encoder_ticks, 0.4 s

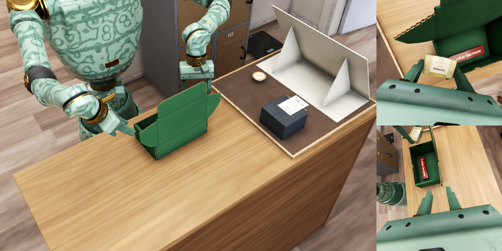R joints 76 16 -22 53 119 -137 -16, 622 -173 207, 1 59 -81, 100 0 1, 33. L joints 84 33 -77 94 104 -101 60, 551 130 123, 23 -13 -97, -50 -86 0, 71. Torso joints 347. Base. Camera 1380 -480 1052, -57 39 -72, 57 82 0
2913,2229,1799,2651,3400,488,1867,33,3007,2424,1172,3120,3231,898,2735,71,347,0,0,2048

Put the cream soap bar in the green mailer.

2912,2229,1800,2652,3401,488,1867,33,3058,2193,1105,2928,3195,887,3039,67,347,0,0,2048
